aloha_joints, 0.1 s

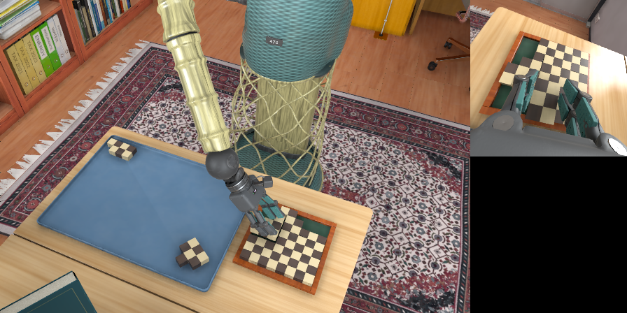R joints 118 -1 31 86 27 -26 82, 797 203 79, 2 64 -77, 100 -3 0, 50. Torso joints 633. Camera 1443 337 1057, -63 -24 -74, -37 93 2
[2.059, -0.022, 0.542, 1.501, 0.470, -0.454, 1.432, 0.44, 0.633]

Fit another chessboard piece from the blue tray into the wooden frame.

[2.051, -0.021, 0.542, 1.500, 0.470, -0.448, 1.427, 0.36, 0.633]
